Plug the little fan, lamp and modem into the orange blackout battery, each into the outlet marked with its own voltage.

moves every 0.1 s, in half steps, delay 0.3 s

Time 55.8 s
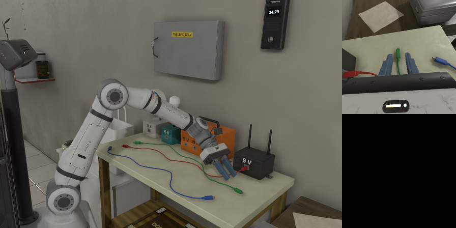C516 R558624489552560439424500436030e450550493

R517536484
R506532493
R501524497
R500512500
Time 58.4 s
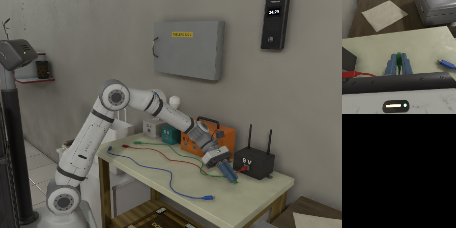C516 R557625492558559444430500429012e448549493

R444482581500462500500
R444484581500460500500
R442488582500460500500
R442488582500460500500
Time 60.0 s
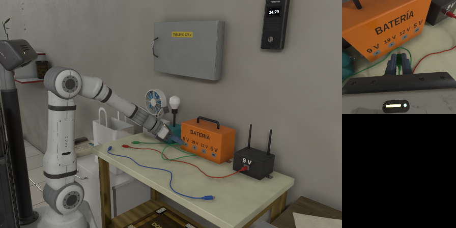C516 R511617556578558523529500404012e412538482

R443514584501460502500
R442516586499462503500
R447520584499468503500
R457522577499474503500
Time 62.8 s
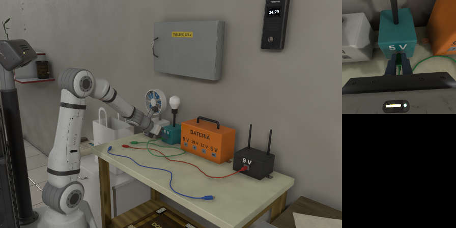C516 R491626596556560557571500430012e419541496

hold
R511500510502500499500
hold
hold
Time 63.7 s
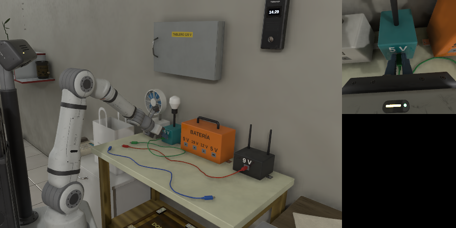C516 R492626597555560557572500430012e419541497

R499500498500500500527
hold
hold
R499500498
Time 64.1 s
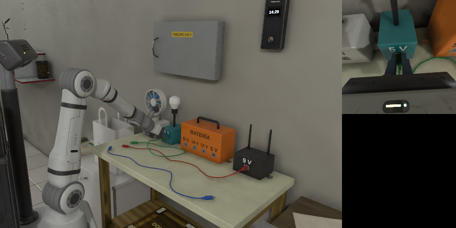C516 R492626597556560558572500430012e419541496

hold
hold
R497498499
R494488496501500497500
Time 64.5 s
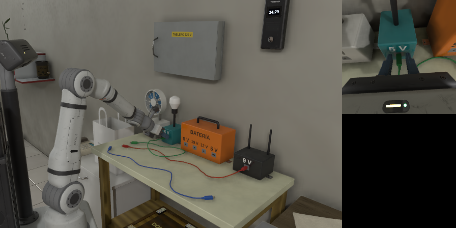C516 R492626596556560558572500430039e419541496

R487476490501498497500
R478466485503490497500
R469462485503482497500
R468470488502472499500
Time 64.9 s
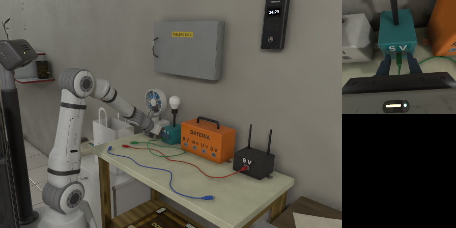C516 R491625596556559558572500430039e418541495

R473482494500464500500
R477490497498460501500
R477492497498460501500
R474494496498460501500
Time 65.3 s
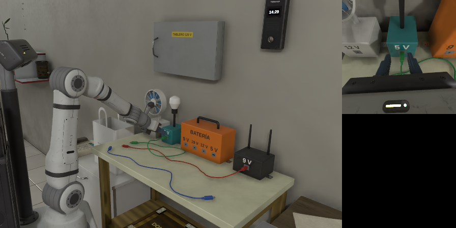C516 R485618593548557567581500442039e413539486

R475496498499460503500
R476498500499460503500
R476498500498460501500
R475500498498460501500
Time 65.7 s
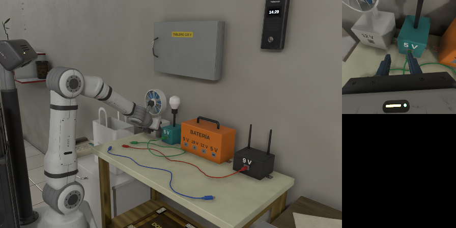C516 R481617593530558576593499463039e413539484

R475498498498460501500
R477500497498460501500
R475500498498460501500
R475502498500460500500
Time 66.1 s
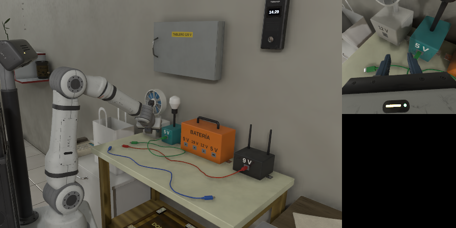C516 R476616592508559580600500491039e415539485

R475502498501460502500
R475504498501458502500
R477502497500460500500
R477502497500460500500
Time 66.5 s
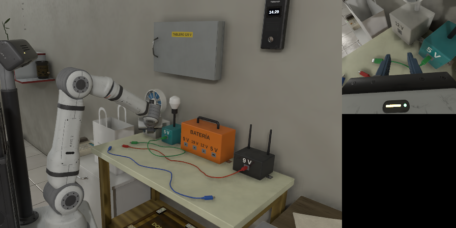C516 R471616592485560579598500519039e420540489

R474504496500460500500
R475506498501460502500
R477506497501460502500
R477508497501460502500
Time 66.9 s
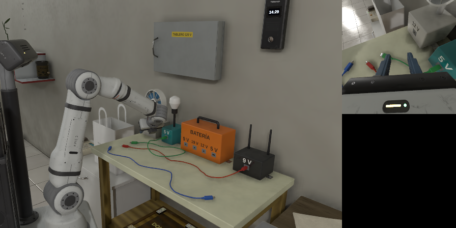C516 R465617591461559570587500549039e428542495

R479510496500460500500
R479512496500460500500
R481514497500460500500
R484518498499462503500
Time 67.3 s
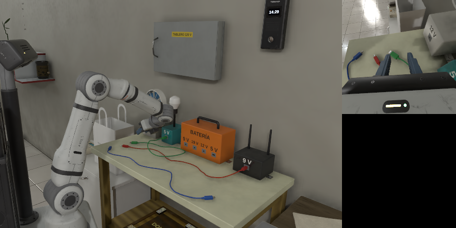C516 R460618591443559557570500571039e434545501

R486518497499468503500
R492520497500476500500
R495518498502484499500
hold
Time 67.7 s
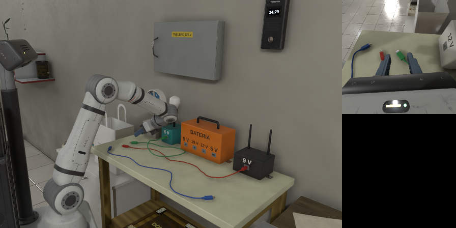C516 R457621590429559539549500587039e440549508

R498504501
hold
hold
hold
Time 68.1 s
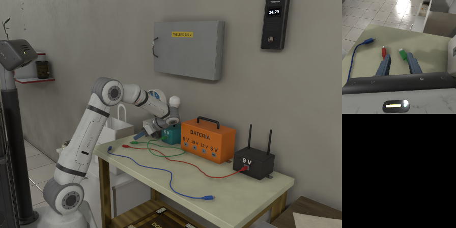C516 R456625590426559532540500592039e441551511

R494500507
R487504515
R475514524
R471522528
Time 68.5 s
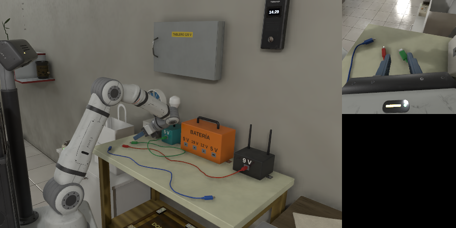C516 R456624590426559533540500592039e441551511

R475530524
R485532515
R493528505500500500500
R498522501
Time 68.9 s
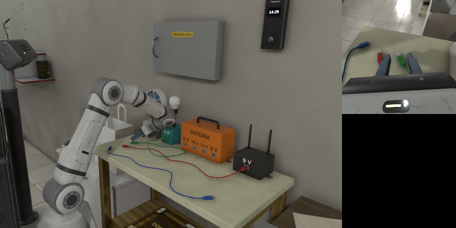C516 R450628595426559532540500592039e440552514

R500512500
hold
hold
hold
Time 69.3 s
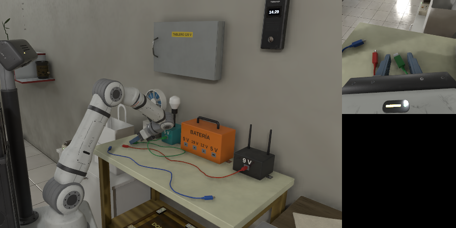C516 R450633596426559532540500592039e441553516

R497502499
R497504499
hold
hold
R500502500500500500461
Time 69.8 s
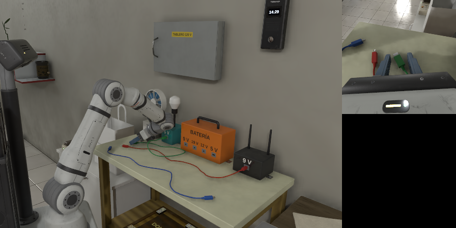C516 R449633596426559532540500592039e441553516

hold
hold
hold
hold
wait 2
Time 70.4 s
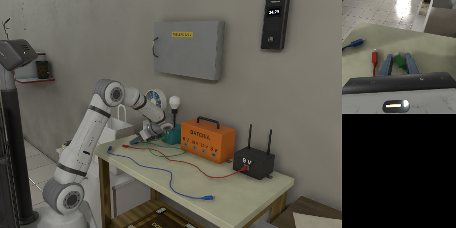C516 R450633596426559533540500592020e441553516

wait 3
R500488496
R504474489500502500500
R519454474500512500500
R539446464500522500500
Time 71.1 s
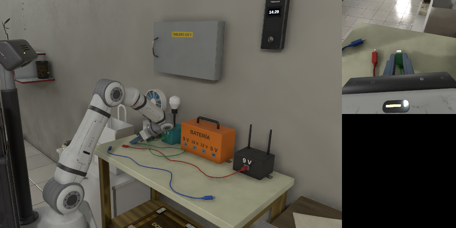C516 R450633596426559533540500592016e441553515

R553446457500530500500
R557456460500536500500
R557464460500540500500
R558468462499540498500
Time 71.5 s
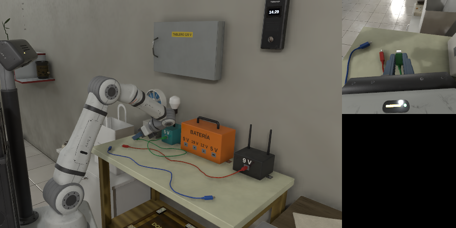C516 R456623589431559542552500586016e438548506

R559474461500540500500
R559478461500540500500
R561482460500540500500
R562484462499540498500
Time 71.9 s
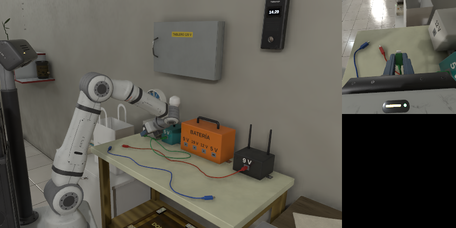C516 R467617583443559558571500570016e435545498

R563488460500540500500
R561488460500542500500
R563492460500542500500
R563492460499540498500
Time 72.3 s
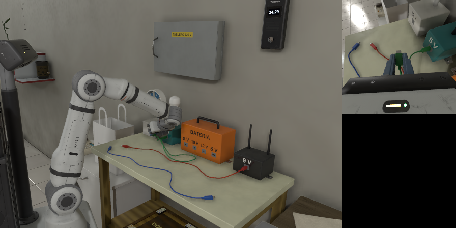C516 R479614575461558571588500548016e430542490

R562498458499540498500
R563498460502540499500
R563502460502540499500
R565504459500540500500
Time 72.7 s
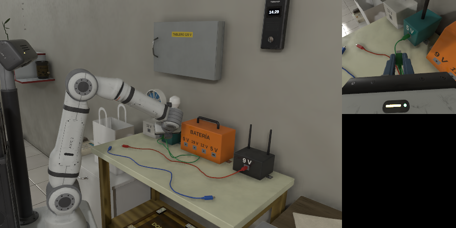C516 R492612566483558579598500521016e426540485

R562506458499542498500
R562508458501542497500
R563510460501540497500
R563512460500540500500
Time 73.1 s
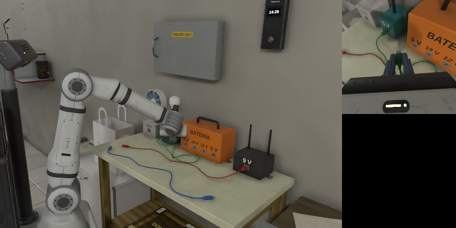C516 R507613557509558581599500489016e423540481

R563514460500540500500
R562514458500542500500
R563518460500542500500
R564522461499540498500
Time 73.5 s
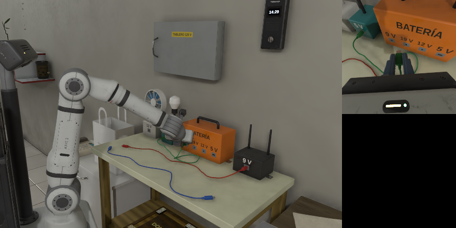C516 R518615550529557577594500465016e422539481

R567530464497536499500
R567534469498532501500
R553532481499522503500
R535526496
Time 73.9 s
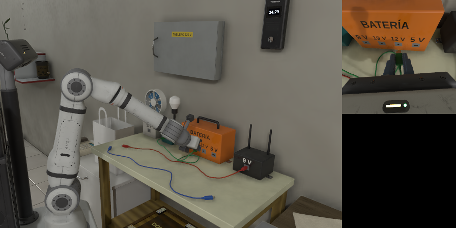C516 R531619542549557566580500440016e424540481

R516514502
hold
R500500500500500500500
hold
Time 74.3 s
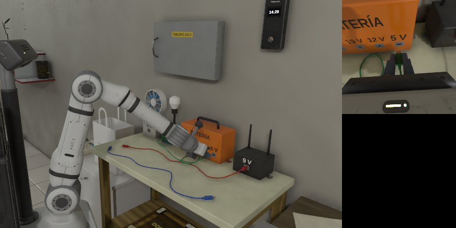C516 R541625539556558558572500431016e433542483

hold
R505500507
R511500510500502500500
R515502515
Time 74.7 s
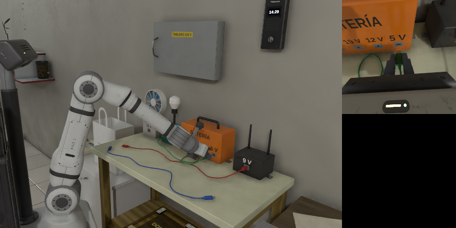C516 R541625539556558558572500431016e433542483

R515502513
R512502512
R508500509
R508498508
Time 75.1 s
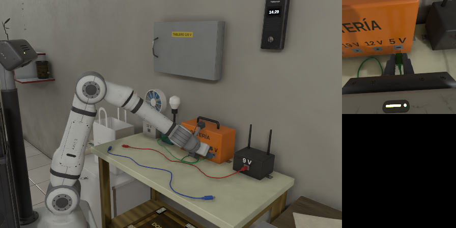C516 R543626541557559558571500430016e434542484

R508498508
R511498510
R512498512
R515498515
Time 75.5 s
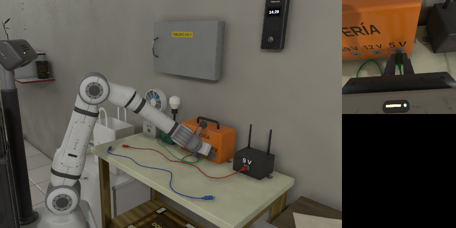C516 R545626543557559558571500430016e437543485

R516500517
hold
R512498512
hold
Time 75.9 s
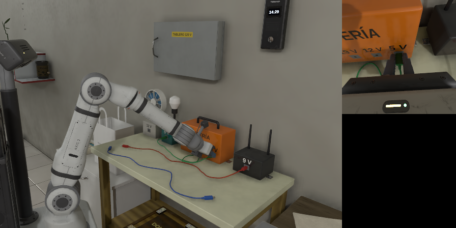C516 R546626544556559558571500430016e438544486

hold
R504498505
R500498500
R499498498
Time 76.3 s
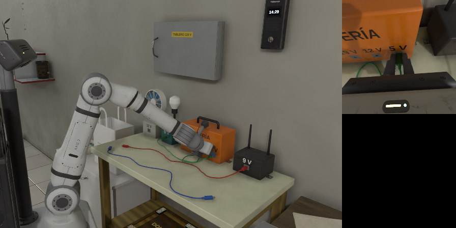C516 R546626544556560558571500430016e438544486

hold
hold
R499498498500500500513
hold
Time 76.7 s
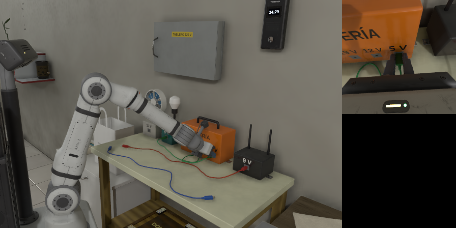C516 R546626544557559558571500430016e438544486

hold
hold
hold
hold
R497494497
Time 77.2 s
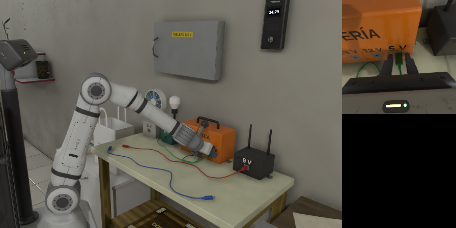C516 R546626544557559558571500430029e438544485

R492484492501500497500
R485472476
R479460457501504497500
R475456432501510497500
R474462411502520499500
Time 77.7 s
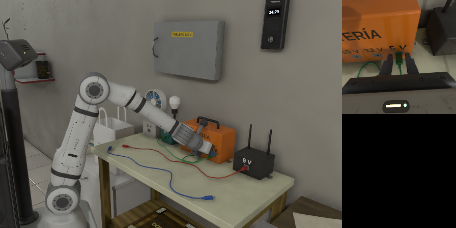C516 R545624543557558558571500430029e436543485

R474474396500526500500
R476482390500530500500
R476490388500532500500
R477496386500532500500
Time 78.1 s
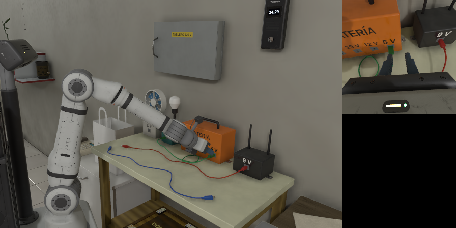C516 R540616528563557553565500424029e425540480

R475500387498532501500
R477504386498532501500
R477510386498532501500
R477518386498532501500
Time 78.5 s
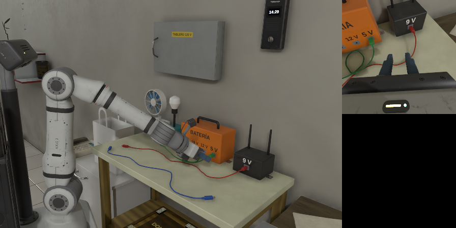C516 R535614502574556537544500410029e410538476

R478524394499530503500
R480534408500526504500
R486538432498520505500
R494536461498510505500
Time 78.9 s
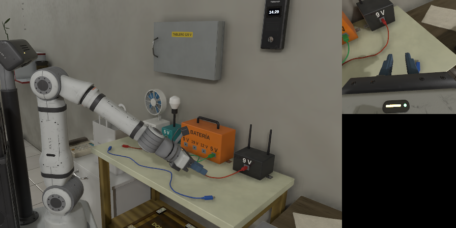C516 R530617480580557520524500403029e403538476

R497526484500504504500
hold
hold
hold
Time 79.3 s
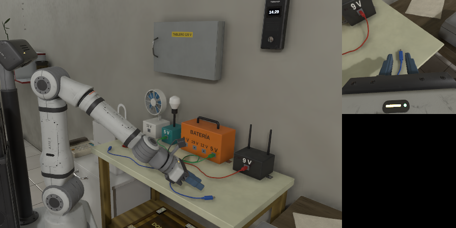C516 R528624470579560513516500401029e406538476

hold
R511502500
R520504502499500498500
R535514505
R539522505498500501500
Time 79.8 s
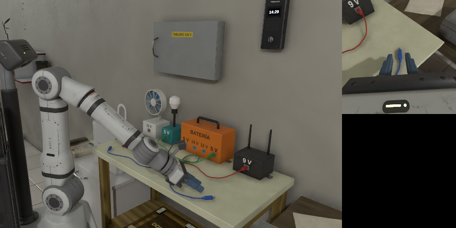C516 R528624470579560512515500401029e406538476

R534532503500500504500
R520534502
R508530503501498502500
R503522501
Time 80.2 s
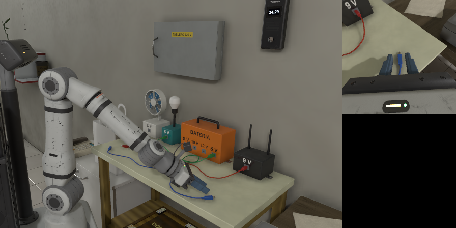C516 R535628471579560512515499401029e416539474

R500510500
hold
hold
hold
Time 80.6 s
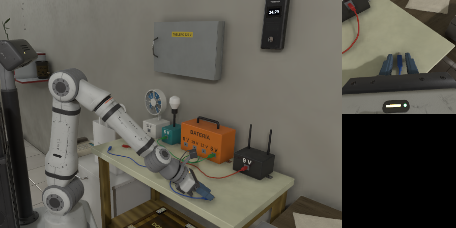C516 R537633471578562513516500401029e420539474

R500500500500500500471
hold
hold
hold
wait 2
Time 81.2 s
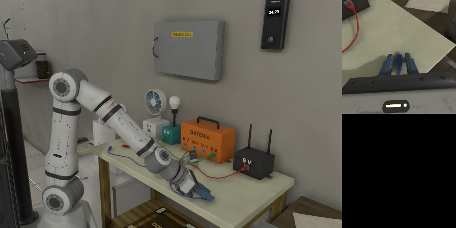C516 R537633471578561513516500401025e420539474

hold
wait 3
R499486503
R498472512501500497500
R496454532499496494500
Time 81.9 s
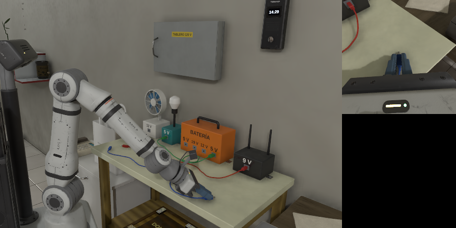C516 R537633471578562513516500401011e420539474

R493446555499490494500
R492446582499480494500
R489454601502474495500
R490464613503470497500
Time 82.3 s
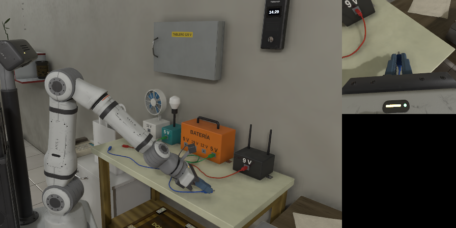C516 R536625477579559515519499402011e414538475

R488474618502468499500
R488486618500468500500
R488494618501468502500
R488500618499468503500
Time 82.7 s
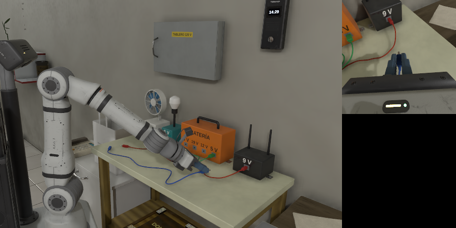C516 R534618499576557530537499407011e409538476

R488506618499468503500
R488512618499470503500
R491518615500472504500
R495524605498476505500
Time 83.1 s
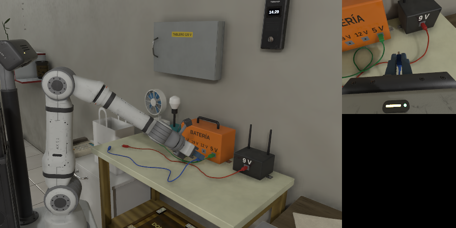C516 R532617520569558544554499416011e412538477

R501530587497480503500
R507528560499486503500
R511522535
R506512515
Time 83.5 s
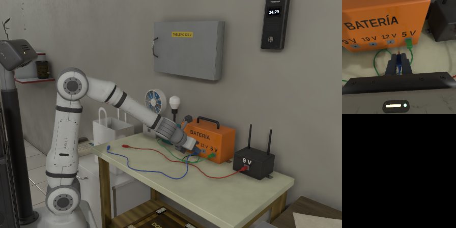C516 R530621542558561554569500427011e420539481

R502504506500500500500
hold
hold
hold
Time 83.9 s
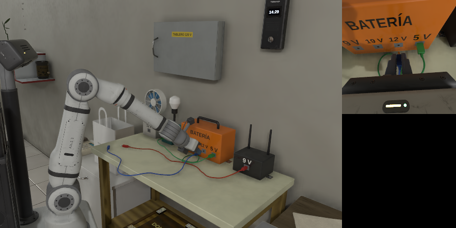C516 R531625549555561557572500431011e427541484

R505500502
R510500509
R515502513
R513502514
R511500510
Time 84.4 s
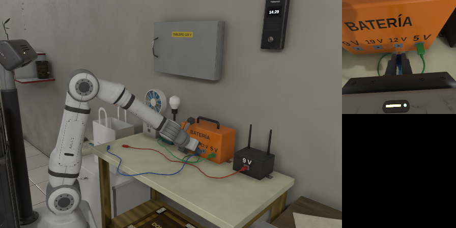C516 R532625550555561557572500430011e428541485

R508498509
R508500508
R508500509
R508500509
